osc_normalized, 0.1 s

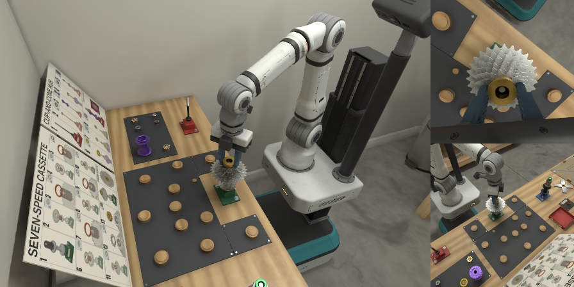R 450 144 156, 0 0 -100, -66 75 0, 38. Camera 721 701 762, -28 -70 -66, -94 35 3

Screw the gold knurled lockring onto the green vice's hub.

[0.000, 0.000, 0.000, -0.002, 0.003, -0.330, 0.47]
